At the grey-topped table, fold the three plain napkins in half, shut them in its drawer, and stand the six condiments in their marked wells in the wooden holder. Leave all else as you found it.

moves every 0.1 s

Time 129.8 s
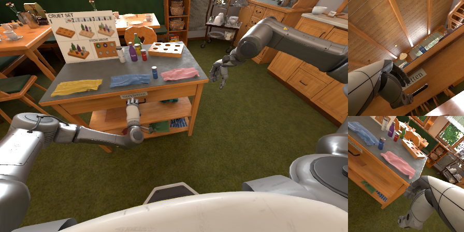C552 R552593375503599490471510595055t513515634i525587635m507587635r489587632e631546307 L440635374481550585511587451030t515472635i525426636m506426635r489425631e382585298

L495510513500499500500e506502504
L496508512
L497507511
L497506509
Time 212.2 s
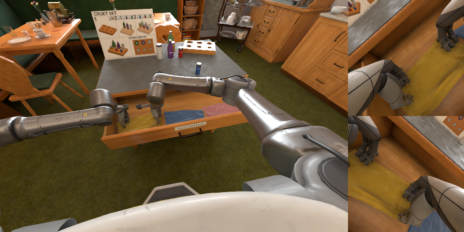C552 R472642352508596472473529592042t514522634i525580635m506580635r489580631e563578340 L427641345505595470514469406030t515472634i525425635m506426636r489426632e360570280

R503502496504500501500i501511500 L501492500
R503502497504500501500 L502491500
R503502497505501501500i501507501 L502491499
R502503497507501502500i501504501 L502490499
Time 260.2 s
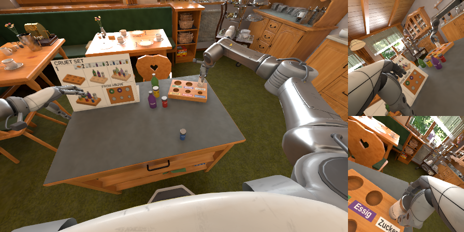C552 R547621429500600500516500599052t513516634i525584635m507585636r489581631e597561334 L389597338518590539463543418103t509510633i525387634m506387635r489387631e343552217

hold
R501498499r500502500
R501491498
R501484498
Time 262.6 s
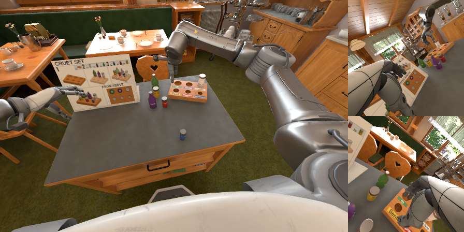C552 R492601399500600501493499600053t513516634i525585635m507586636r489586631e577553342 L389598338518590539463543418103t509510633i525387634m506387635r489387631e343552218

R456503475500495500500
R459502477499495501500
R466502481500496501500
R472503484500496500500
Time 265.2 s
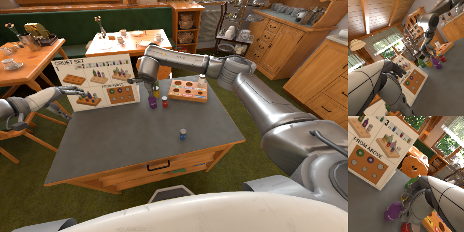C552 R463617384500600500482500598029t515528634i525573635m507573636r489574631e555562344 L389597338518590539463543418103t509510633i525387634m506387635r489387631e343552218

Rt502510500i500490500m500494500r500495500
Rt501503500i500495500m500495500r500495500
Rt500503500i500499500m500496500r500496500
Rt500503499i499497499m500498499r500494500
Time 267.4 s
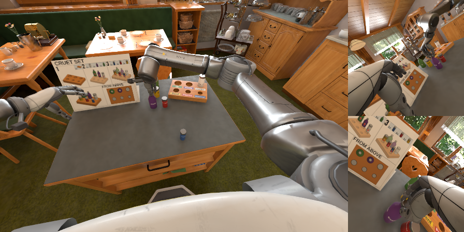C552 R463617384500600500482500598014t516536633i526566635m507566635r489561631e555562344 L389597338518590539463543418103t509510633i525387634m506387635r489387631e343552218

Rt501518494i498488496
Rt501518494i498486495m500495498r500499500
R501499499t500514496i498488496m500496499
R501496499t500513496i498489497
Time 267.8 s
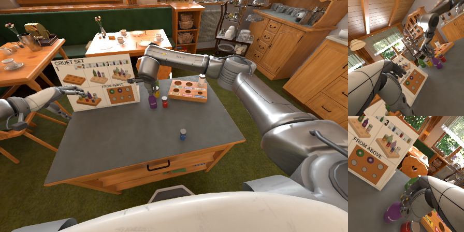C552 R463617384500600500482500598013t516536634i526566635m506565635r489561631e555562344 L389597338518590539463543418103t509510633i525387634m506387635r489387631e343552218

R501493499t500512496i498490497m500497499
R501490499t499511497i498491497m500498499
R502486499t499509497i498492497
R502482499t499508498i498493498
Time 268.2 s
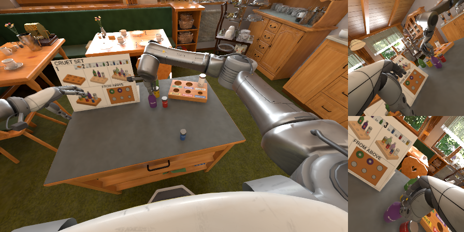C552 R463614384500600500482500598014t516536634i525566636m506565635r489561631e555560344 L389597338518590539463543418103t509510633i525387634m506387635r489387631e343552217

R502477500t499508498i499493498m500499500
R502473501501500500500t499508498
R503471502t499508498
R504471502t499507498
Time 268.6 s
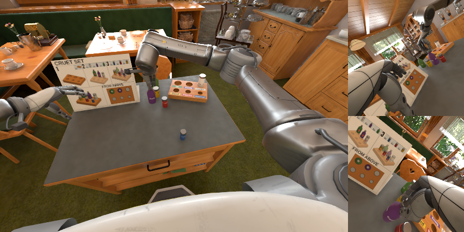C552 R464604385500600501482499598015t516535634i525566636m506566636r489561631e556554345 L389597338518590539463543418103t509510633i525387634m506387635r489387631e343552218

R505474502t499506498i499494498
R505478503501500500500t498506498e502493501
R507483505t498506498m501500499
R510488507501501500500t498507498
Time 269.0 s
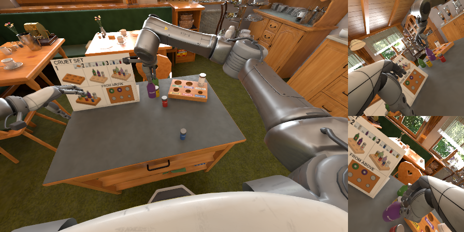C552 R466595386500600502482499598015t516534634i525566636m506566635r489561631e557549345 L389596338518591539463542418103t509510633i525387634m506387635r489387631e343551218

R515490510501502501500t499508498m500499499
R521493513501503501500t499510498i498493498
R526494516501504500500t499511497i498492498m500498500
R528494519501504500500t499511497
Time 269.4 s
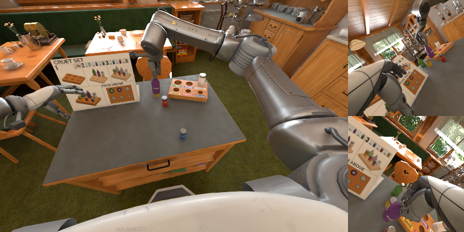C552 R473592392500600503486497599015t516535634i525566636m506566635r489561631e563547345 L389596338518590539463543418103t509510633i525387634m506387635r489387631e343551218

R530495520501504500500t499510497i499491497m500497499
R530496520500505500500t498508497i499492497m500498499
R531498520500505500500t498507498i499493498
R532499521501505500500t498506498i499494498m500499500
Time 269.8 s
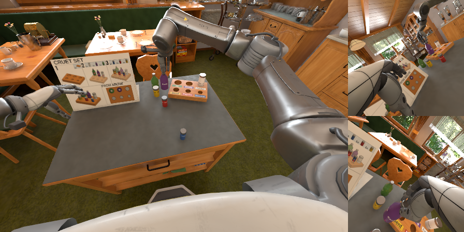C552 R485591401500600503492497600015t516535634i525566636m507565635r489561631e570546344 L389596338518590539463543418103t509510633i525387634m506387635r489387631e343551217

R534501523501505500500t498508498
R536503524501506500500t498509498i499493498e515506498
R537504525501506500500t498509498e515508498
R538505526501506500500t498508498
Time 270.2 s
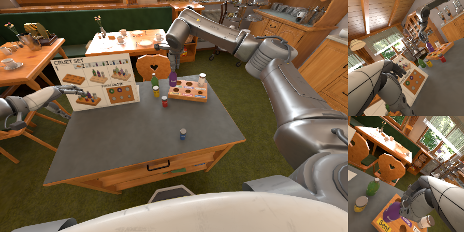C552 R499593411500600504500496600015t516535634i525566636m507566635r489561631e577548342 L389597338518590539463543418103t509510633i525387634m506387635r489387631e343551217

R537507525501506500500t498507498i499494498
R536507524501506500500t498505498i499495498
R533507522500505500500t498505499
R529506520500505500500t498504499i499496499m500499500
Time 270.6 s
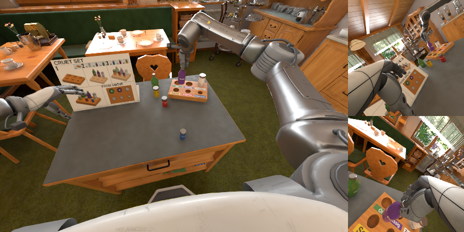C552 R513596421501600504508496600015t516534634i525566635m507566635r489561631e582550341 L389597338518590539463543418103t509510633i525387634m506387635r489387631e343551217

R525506517501504500500t499507498i499495499
R522507515501504500500t499508498
R519508513501503500500t498506498
R517509512501503500500t498505499
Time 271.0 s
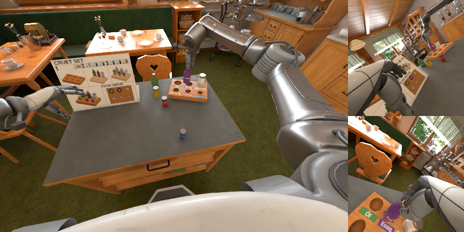C552 R522600429501600504513496599015t516534634i525566636m507566636r489561631e583551341 L389597338518590539463543418103t509510633i525387634m506387635r489387631e343551217

R514509510501503500500t498504499i500496499m500500499
R511507507t499504499
R507506504500501500500t499504499i500497499
R504504501t499505499
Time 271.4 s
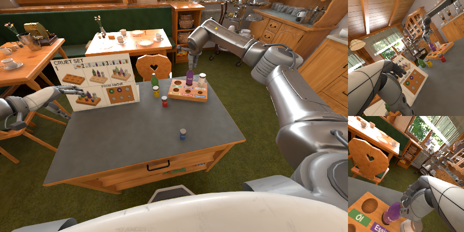C552 R526604432501600504516496599016t516534635i525566636m507566635r489561631e583553341 L389597338518591539463543418103t509510633i525387634m506387635r489387631e343551217

R502504500t499506499i499496499
R501503499t499506498m500499500
R501502499t499506498i499495498r500499500
Rt499505498
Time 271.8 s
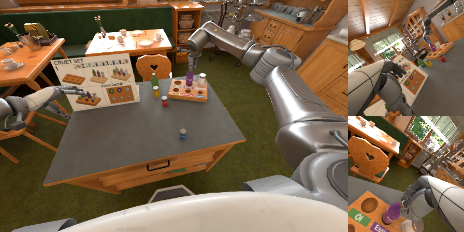C552 R526606433501600504516496599016t516534634i525566636m507566635r489560631e582554341 L389597338518591539463543418103t509510633i525387634m506387635r489387631e343551217

Rt499505499
Rt499508498i499494499
Rt499511497i499493498m500498500
Rt499511497
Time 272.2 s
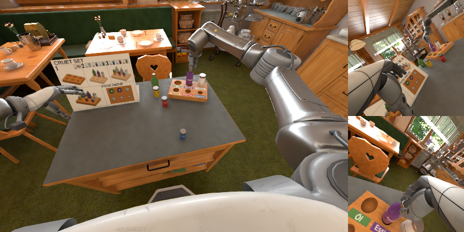C552 R526606433501600504516496599015t516534634i525566636m507566635r489560631e582554341 L389597338518591539463543418103t509510633i525387634m506387635r489387631e343551217

Rt499509498i499494498
R501498498t499507498
Rt499506499i499495499m500499500
Rt499505499i499496499
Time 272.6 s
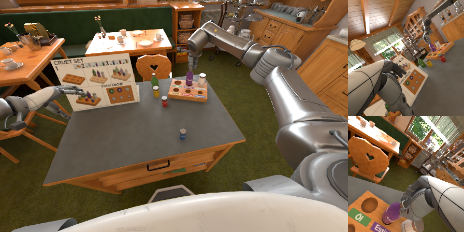C552 R526606432501600504516496599015t516534634i525566636m507566636r489560631e582554341 L389597338518591539463543418103t509510633i525387634m506387635r489387631e343551217

Rt499504499
Rt499503499i499497499
R502499499t499503499m500500499
R503499499t500503499i500498499
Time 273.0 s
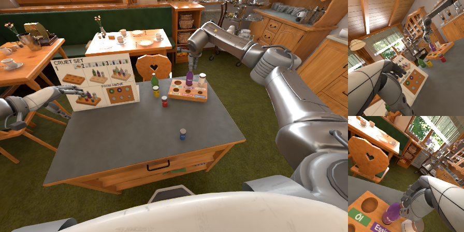C552 R526606432501600504516496599016t516533635i525566636m507566636r489560631e582554341 L389597338518591539463543418103t509510633i525387634m506387635r489387631e343551217

R504499499t500503499
R504499499t500503499
R504499499t500507499i499496499m500498500
R503500499t501508498i499496499m500497499r500506500
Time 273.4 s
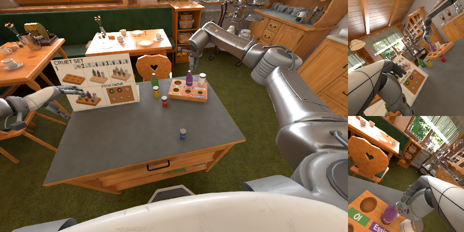C552 R527606433501600504516495599012t516536634i525564635m507566635r489560631e583554340 L389597338518590539463543418103t509510633i525387634m506387635r489387631e343551217

R502502499t500500501i500501500m500499500
R501503499m500501500
R501503499t499496501
R501503499
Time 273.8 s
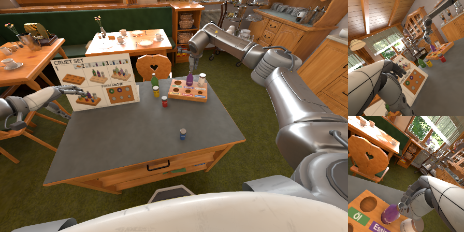C552 R528607433501600504516496599012t516537635i525564635m507565635r489565631e583554340 L389597338518591539463543418103t509510633i525387634m506387635r489387631e343551217

R501503499
R501502499
hold
R501499499t500499500i500501500r500501500
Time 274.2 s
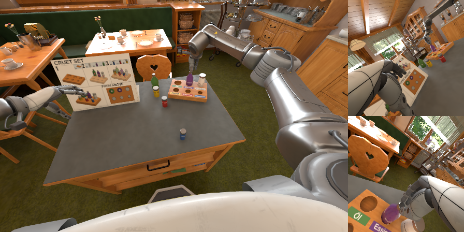C552 R528608433501600504516495599013t516536634i525565635m507565635r489566631e583555341 L389597338518590539463543418103t509510633i525387634m506387635r489387631e343551218

R501495499t499495500i500505500m500504500r500504500
R501489499t498491500i500508500m500507500r500507500
R500485499t498489500i500510500m500510500r500510500
R500486499t498490500i500510500m500511500r500511500
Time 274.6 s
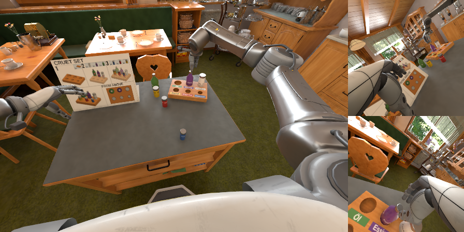C552 R527604433501600504516496599032t515526634i525574635m507574635r489575631e583553340 L389597338518590539463543418103t509510633i525387634m506387635r489387631e343551217

R497490498t498490499i500510500m500511500r500511500
R492494498499499500500t498490499i500511500m500511500r500511500
R482496498499497500500t498490500i500511500m500510500r500510500
R474497498500495500500t498490500i500511500m500510500r500510500
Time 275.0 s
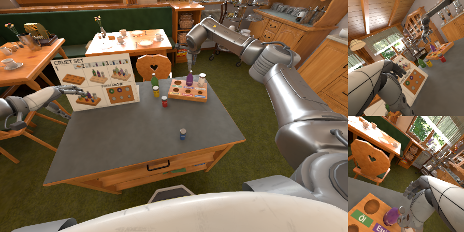C552 R522602432501600503514496599058t513514634i525588635m507588635r489589632e580552341 L389597338518591539463543418103t509510633i525387634m506387635r489387631e343551217

R464497497500493500500t498490500i500510500m500510500r500510500
R459497496500492501500
R453497496500492501500
R451498496500491500500
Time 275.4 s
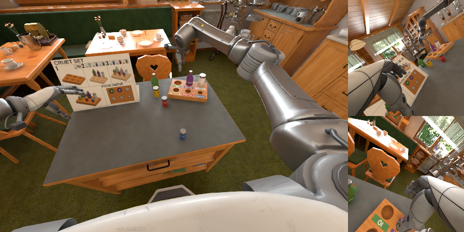C552 R504601431500600503503497600074t511506634i525596635m507596635r489597632e570551344 L389597338518591539463543418103t509510633i525387634m506387635r489387631e343551217

R450498497500491500500
R452498497500491500500
R456499497500492501500
R460498497500492501500
